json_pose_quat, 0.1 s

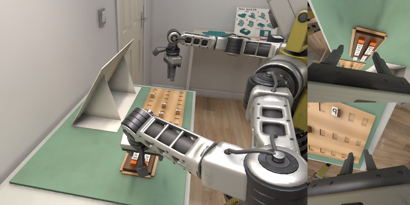R 571 -100 97, 0 0 -100, 87 -50 0, 29. L 283 399 87, 26 -43 -87, 86 51 1, 79. Base. Camera -71 796 570, 56 -67 -49, -75 -66 3
{"right": {"position": [0.571, -0.100, 0.097], "rotation": [0.002, 0.865, 0.502, -0.002], "gripper": 0.029}, "left": {"position": [0.283, 0.399, 0.087], "rotation": [0.226, 0.479, 0.839, -0.126], "gripper": 0.079}, "base": [0.000, 0.000, 0.000]}

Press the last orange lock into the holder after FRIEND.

{"left": {"position": [0.263, 0.387, 0.129], "rotation": [0.226, 0.479, 0.839, -0.128], "gripper": 0.085}}
